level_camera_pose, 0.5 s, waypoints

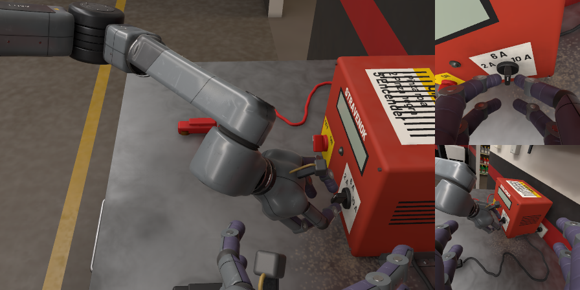R 103 419 259, 42 38 82, 91 -25 -35, 151, tips 22 -87 176, 22 87 176, -22 87 176, -22 -87 176. L 193 634 520, 68 67 30, 4 37 -93, 19, tips 22 19 176, 22 -19 176, -22 -19 176, -22 19 176. Camera 710, 1 69 72, 100 -1 0
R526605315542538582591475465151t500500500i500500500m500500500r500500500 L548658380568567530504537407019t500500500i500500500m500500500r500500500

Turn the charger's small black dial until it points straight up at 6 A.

L550658380568567530504537407003t500489500i500505500m500507500r500491500
